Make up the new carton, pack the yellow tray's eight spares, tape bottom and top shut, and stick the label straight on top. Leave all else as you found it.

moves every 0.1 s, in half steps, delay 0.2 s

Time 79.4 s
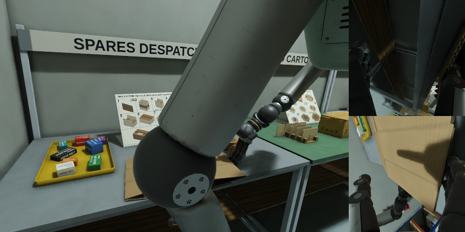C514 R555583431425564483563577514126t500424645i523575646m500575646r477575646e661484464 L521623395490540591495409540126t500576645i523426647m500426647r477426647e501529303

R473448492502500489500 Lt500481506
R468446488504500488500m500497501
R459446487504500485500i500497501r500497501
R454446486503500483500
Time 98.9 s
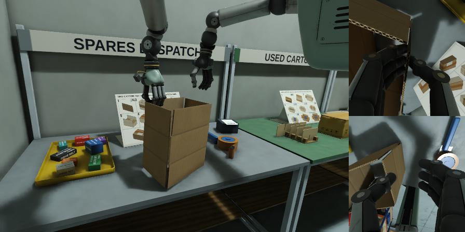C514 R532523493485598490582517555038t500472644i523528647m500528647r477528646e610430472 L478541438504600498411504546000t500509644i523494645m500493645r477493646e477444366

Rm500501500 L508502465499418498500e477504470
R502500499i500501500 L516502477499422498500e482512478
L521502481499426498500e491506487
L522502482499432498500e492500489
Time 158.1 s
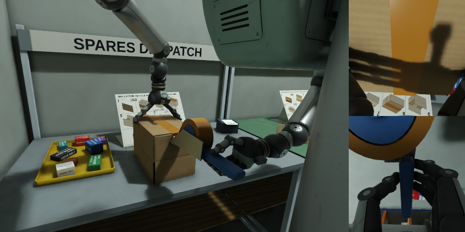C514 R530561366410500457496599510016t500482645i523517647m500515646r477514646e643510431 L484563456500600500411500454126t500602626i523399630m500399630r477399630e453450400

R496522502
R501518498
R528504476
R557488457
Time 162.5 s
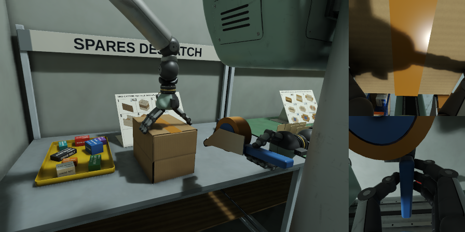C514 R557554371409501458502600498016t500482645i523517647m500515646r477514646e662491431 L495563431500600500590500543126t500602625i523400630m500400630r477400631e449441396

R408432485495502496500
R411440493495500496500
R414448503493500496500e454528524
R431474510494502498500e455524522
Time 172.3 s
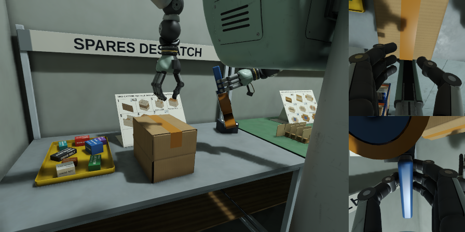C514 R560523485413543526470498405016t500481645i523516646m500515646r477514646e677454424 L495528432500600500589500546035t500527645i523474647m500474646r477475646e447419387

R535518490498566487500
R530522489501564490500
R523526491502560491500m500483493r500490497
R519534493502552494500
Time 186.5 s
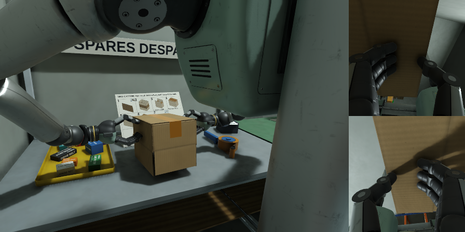C514 R513562459411501455511598481036t500473645i523526646m500526646r477526646e629508449 L464562434589500545490403520036t500528645i523474647m500474647r477474647e406504338

R495466503460500480500 L506466505458500479500e494488498
R494476501458500479500m500500501 L506474505458500479500t500500499
R496484499458500482500 L507482503459500477500m500501500
R497492497458500482500 L509492502459500477500i500499500
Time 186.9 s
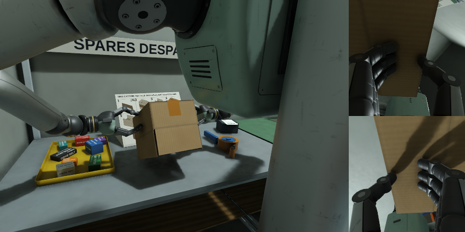C514 R513555460411501455525584452037t500473645i523526646m500527647r477526647e632507449 L463555436589501545476416548037t500528645i523474647m500473647r477474647e404501336

R497498497457500480500 L509498502461502478500
R497504497460502480500 L507504503461502478500
R497510497460502480500 L509510502459500477500r500499500
R498516496458500482500 L508514499459500477500
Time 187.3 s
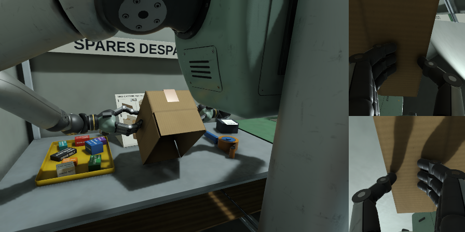C514 R513555461411501455536561429036t500472645i523526646m500526647r477526647e632508448 L463555436590500544465439571036t500528644i523474646m500474647r477474647e405502336

R498518496458500482500 L508514499460500480500
R499520494458500479500e490512500 L510518500460500480500t500500501
R499518494458500479500 L510518500459500477500i500498501
R499518492458502479500 L510518498459500477500
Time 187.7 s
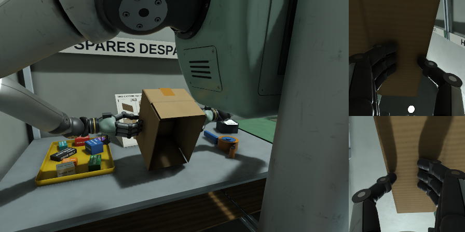C514 R513559461411500455543531415036t500472645i523526646m500526647r477526647e631511447 L464559436590501544458469585036t500528644i523474646m500474647r477474647e406506336

R499518492460502480500m500499500 L511518496458500479500
R499520492460500480500 L512518494458500479500r500500499
R501518493460500480500 L512518494461500478500r500500499
R502520491460502480500 L512516494461500478500i500497501r500501500
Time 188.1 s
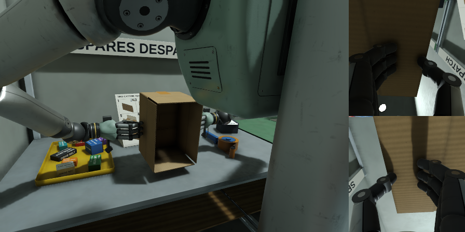C514 R514563460411500455545497411036t500472645i523526646m500526647r477526647e630514446 L465564435589501545455504589036t500528645i523474647m500474647r477474647e408510336

R502518488460502480500 L512516494460500480500r500500501
R503518487459500477500 L513516493458500482500
R502516488460500473500 L512514492457500483500
R503516487463502470500r500501500 L512514492456500485500t500500499
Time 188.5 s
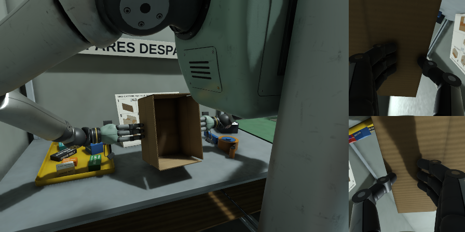C514 R515568459411500455542463417036t500472645i523526646m500526647r477526647e630517444 L466568434589501545458537583036t500528645i523474647m500474647r477474646e409513335

R506514487465504467500 L512514492455498489500i500498500
R506516487468504464500m500501500 L512514489453496495500
R506516487469504462500 L510516488449496500500i500500499m500499500r500498501
R506520487469506459500m500502500r500504502 L510520488448494501500i500502499r500496501
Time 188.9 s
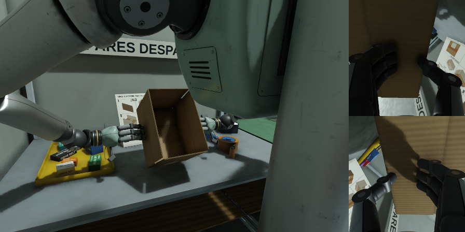C514 R517572457411510456527434430035t500472645i523526646m500525647r477524645e632517443 L467572432589509545461566564035t500528645i523472647m500475647r477477646e409512333

R506524487470508458500 L509526489448492501500i500502500r500494502e493484502
R506530487470510458500r500506503 L509530489450490501500
R507538485472512459500r500506503 L510538488449488502500r500494502
R506542487473514460500 L512542489452488502500t500500501r500494503
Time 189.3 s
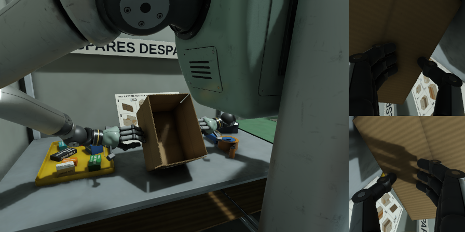C514 R519578456414526457500415447036t500472645i523526646m500526647r477524645e634515443 L467578430586526544458585533036t500528644i523473647m500474647r477476645e407509332

R504544485475514461500 L510542490455486502500r500494503
R503544487477512465500r500505502 L510542490459486503500r500493503
R502540488480512471500 L509540492465488502500
R502536491483512473500r500507502 L505536494468488502500
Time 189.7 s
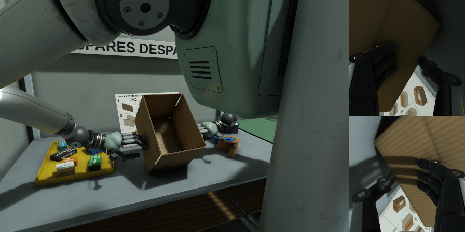C514 R521588454418541460472411465036t500472645i523526646m500526646r477524646e633516442 L468587427581541542456590499036t500528645i523474647m500474647r477476646e408510332

R503532490485512477500r500507502 L505532494472490503500r500492502
R501518493491508485500 L505520497483494502500r500492502
R499504494r500507501
hold
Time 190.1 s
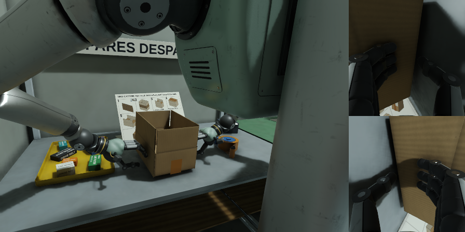C514 R522595453422550462456413477036t500472645i523526646m500526646r477525647e632518442 L468594426578549539456587478036t500528645i523474647m500474647r477475647e409512334

Ri500500501
Rr500507501 Lr500492501
hold
R500492497 L503490497i500499500
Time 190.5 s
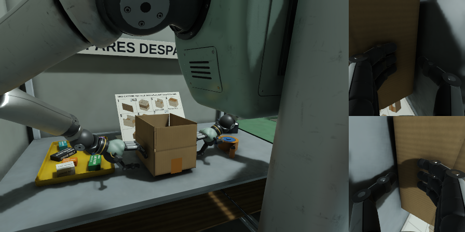C514 R522595453422550462455414477036t500472645i523526647m500526646r477526647e632518442 L468595426578550539455587478036t500528645i523474647m500474647r477474647e409512334

R510456503i500501500 L491456492500500500500
R524416509 L480416486
R530398511r500501500e541442507 L475396483r500499500
R526392509r500496499 L478394482r500505499
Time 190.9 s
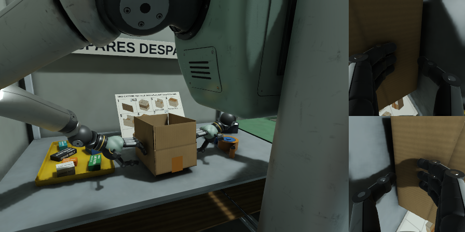C514 R524586454422550462455414477036t500472645i523526647m500526647r477531648e637513442 L465585425577550539455587478036t500528645i523474647m500474647r477468648e406507330

R528392510r500495499 L476392485r500506499
R531396512500498500500t500498500i500502500m500502500r500498499 L471396484500502500500r500505499
R527406514507494501500 L473406483504506508500
R524424512517488498500 L481420482509512518500e491450480
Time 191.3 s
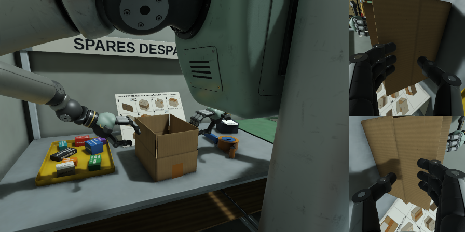C514 R531562457423551462455414477037t500472645i523527647m500526647r477528647e646500442 L459562422577550539455586478036t500528645i523474647m500474647r477473647e402495321

R520444511538476495500 L488440483518522535500
R515464510555466493500 L495460483524534553500
R511472509559460491500 L500468482523542560500
R511476509558456488500 L501470483520548560500
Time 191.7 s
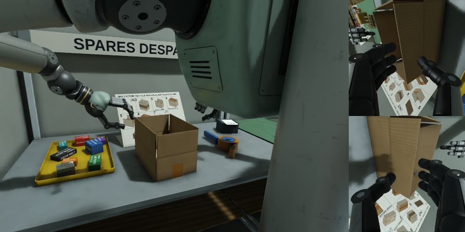C514 R535550460430563465459425448040t500471645i523528647m500528647r477528647e648492443 L456549418568565534432573497036t500528645i523473647m500474647r477474647e400486318

R511478509557452487500 L501472483516552557500
R509478508553450486500 L501474483513554554500
R509478508549446483500e454466540 L502474481510556554500e500464570
R508480506546444481500e452442541 L504474483504558552500e502440577
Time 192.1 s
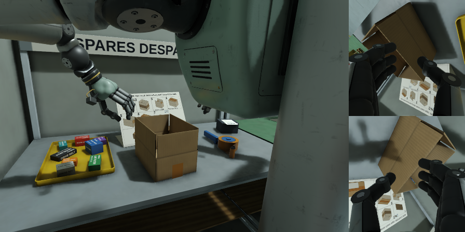C514 R538546463448581474480459411040t500471645i523528647m500528647r477528647e642488449 L455544414546586522414536536036t500528645i523473647m500474647r477474647e399480327

R508478506542442480500e449426541 L504474483499560548500e510416583
R511478506539440477500e447420534 L503474484495564547500e516402585
R511478506535440477500e442416530 L502474481492564545500e533392586
R509480508532444477500e441416522 L502476481487560541500e541394582
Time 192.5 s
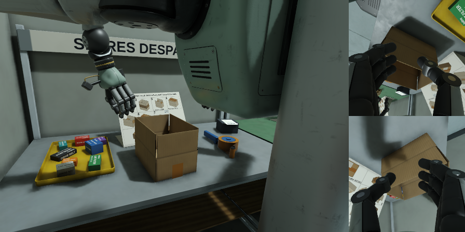C514 R540542465470594484519490402040t500471645i523528647m500528647r477528647e632473457 L455538411518598509432506573036t500528645i523473647m500474647r477474647e401464343

R506486505520464485500e459444513 L500484487490536525500e532428552
R503494500 L501494496497512507500
hold
hold
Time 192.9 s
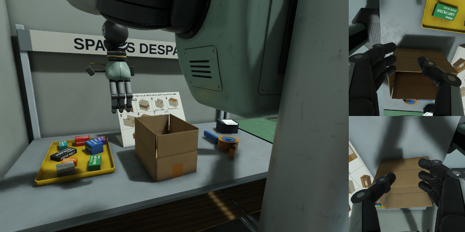C514 R542539467484598492545500411040t500471645i523528647m500528647r477528647e625461459 L454535408500600500456500590036t500528645i523473647m500474647r477474647e407448354

hold
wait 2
R500500497 L503500497
hold
hold
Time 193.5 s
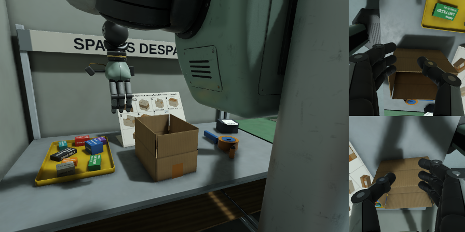C514 R542539467484598492545500410040t500471645i523528647m500528647r477528647e625462460 L454535408501600500455500590036t500528645i523473647m500474647r477474647e407448354

hold
B503501500
B511501501
B522502501
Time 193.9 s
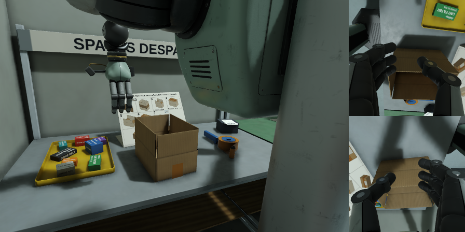C514 R541539467484598492545500410040t500471645i523528647m500528647r477528647e624462460 L454535408501600500455500590036t500528645i523473647m500474647r477474647e407449354

L496502505 B533504500
B541505500
B545505500
B546505500
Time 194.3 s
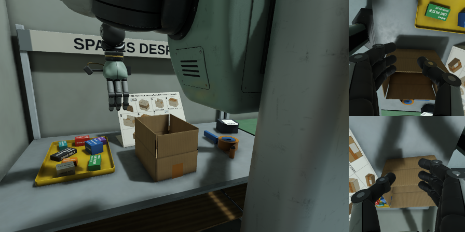C514 R534539478484598492545500411040t500471645i523528647m500528647r477528647e616462471 L447535419500600500455500590036t500528645i523473647m500474647r477474647e400449365

B545505500
B540505500
B531504500
B521502500
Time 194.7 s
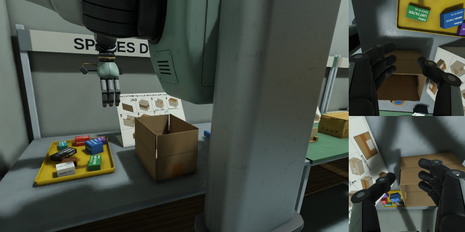C514 R523540495484598492545500411040t500471645i523528647m500528647r477528647e606462487 L435536436501600500455500589036t500528645i523473647m500474647r477474647e389448381

B510501500
hold
hold
hold
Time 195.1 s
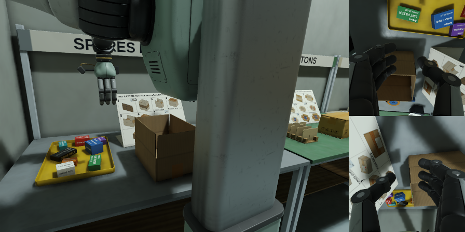C514 R520539499484598492545500411040t500471645i523528647m500528647r477528647e603462492 L432536441501600500455500590036t500528645i523473647m500474647r477474647e385448386

hold
hold
hold
hold
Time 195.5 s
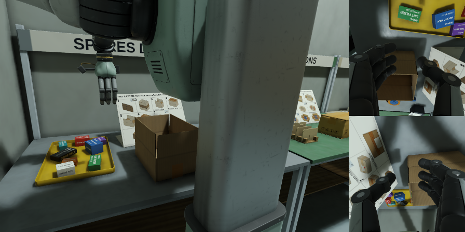C514 R520539499484598492545500411040t500471645i523528647m500528647r477528647e603462492 L433535440501600500455500589036t500528645i523473647m500474647r477474647e386449386

R502496494
hold
L498500499500498500500t500501500m500499500
L464512507500478500500t500504500i500496500m500496500r500496500e497494487
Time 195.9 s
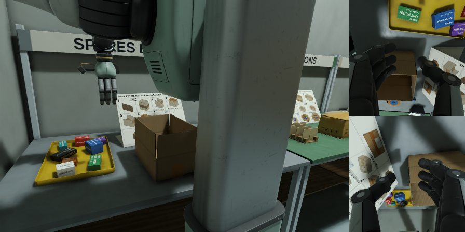C514 R520539499484598492545500411040t500471645i523528647m500528647r477528647e603462492 L433535440501600500455500589036t500528645i523473647m500474647r477474647e386449386

L423526515500454500500t500508500i500493500m500492500r500493500e496484473
L401532517500442500500t500510500i500490500m500490500r500490500e497482472
L395532518500436500500t500509500i500491500m500491500r500491500e497496482
L400534519500436500500i500494500e492518491
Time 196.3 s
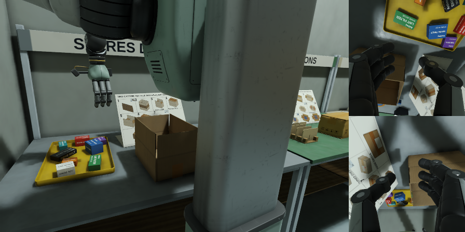C514 R520539499484598492545500411040t500471645i523528647m500528647r477528647e603462492 L419540443500600500432501573048t500534645i523468647m500468647r477468647e385446381

L405540518502440501500e490530497
L413550515502454501500m500499500
L425558513502472501500
L437568511
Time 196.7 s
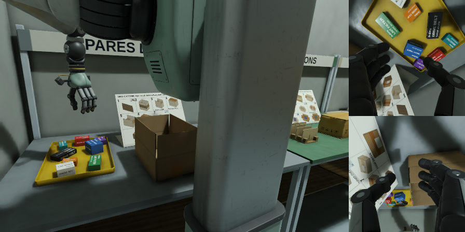C514 R520539499484598492545500411040t500471645i523528647m500528647r477528647e603461492 L398550448501600500407501538059t500539645i523462647m500462647r477462647e383451379

L446578510502496501500
L451582509
L453584511
L453584511e503558528
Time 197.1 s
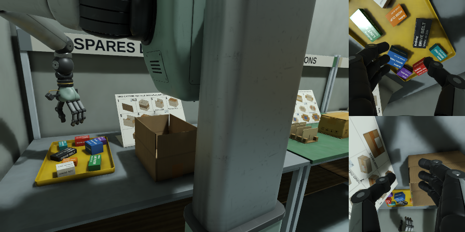C514 R520539499484598492545500411040t500471645i523528647m500528647r477528647e603462492 L385567450501600500405501532059t500539645i523462647m500462647r477462647e382460383

L455580507e504560527
L470552502e505538519
L490518500e502514510
Le501504506
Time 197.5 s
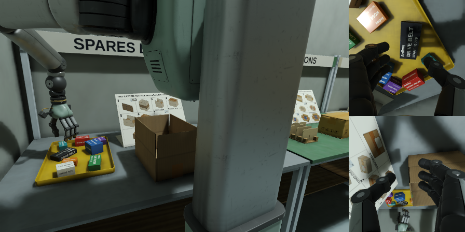C514 R519539499484598492545500411040t500471645i523528647m500528647r477528647e603461492 L375583452501600500405501532059t500539645i523462647m500462647r477462647e383471388

Re496506502
hold
L501500498
L500498500
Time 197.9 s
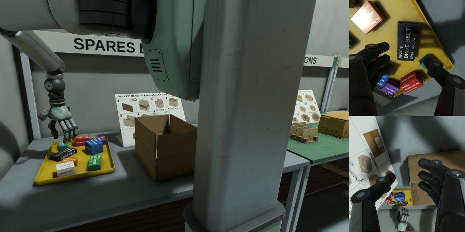C514 R520540499484598492545500411040t500471645i523528647m500528647r477528647e603462492 L376584452501600500405500532059t500539645i523462647m500462647r477462647e383472388

L501524493499500502500
L500554490
L502562491
L501550496e509526520
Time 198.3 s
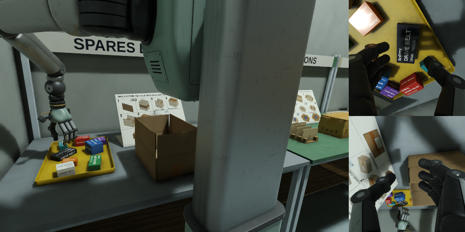C514 R520539499484598492545500411040t500471645i523528647m500528647r477528647e603462492 L375589451500600500405500532059t500539645i523462647m500462647r477462647e383475389

L500540497
L501536498t500499500i500501500m500501500r500501500
L503524497t500495500i500505500m500505500r500505500
Lt500492500i500508500m500508500r500508500
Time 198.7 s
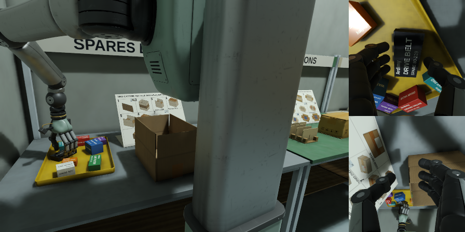C514 R520539499484598492545500411040t500471645i523528647m500528647r477528647e603462492 L375600451500600500405500532059t500539645i523462647m500462647r477462647e385480392

Lt500489500i500511500m500510500r500511500
Lt500488500i500512500m500511500r500511500
Lt500494498i500502499m500502499r500502499
Lt500482495i500507498m500507498r500506498
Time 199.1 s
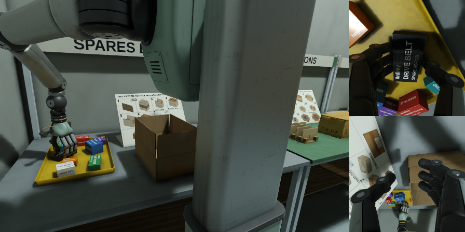C514 R520539499484598492545500411040t500471645i523528647m500528647r477528647e603462492 L375601451500600500405500532046t500534646i523470648m500470647r477470647e385481392

Lt500471489i500512496m500512496r500512496
Lt500469488i500516496m500515496r500515496
Lt500469488i500518496m500518496r500518496
Li500518495
hold
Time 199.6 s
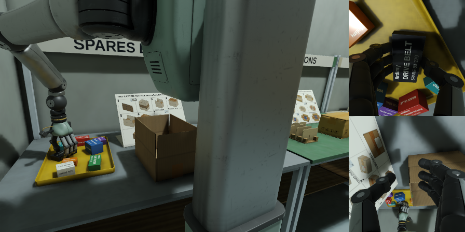C514 R520539499484598492545500411040t500471645i523528647m500528647r477528647e603462492 L375601451500600500405500532043t500530644i523469647m500469646r477469646e385481392

L501494498
L501460498
L504416498
L524396496
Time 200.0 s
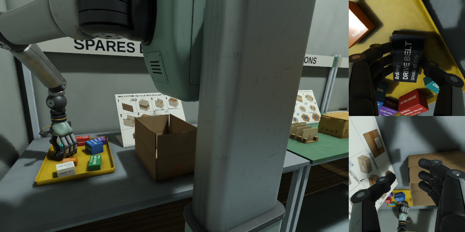C514 R520539499484598492545500411040t500471645i523528647m500528647r477528647e603462492 L375598451500600500405500532043t500530644i523470647m500470647r477470647e384479391

Re496498502 L549402491e492448475
L566410489e495452481
L574420491e499460489
L583430490498512499500
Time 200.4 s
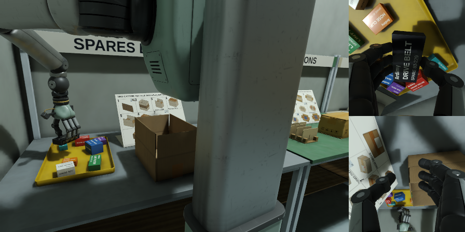C514 R520539499484598492545500411040t500471645i523528647m500528647r477528647e603462492 L384576450499600501405499532043t500530644i523470647m500470647r477470647e382467384

L593438491498530499500
L598448487498540499500
L604454487498544499500
L604456487500544500500e513470526
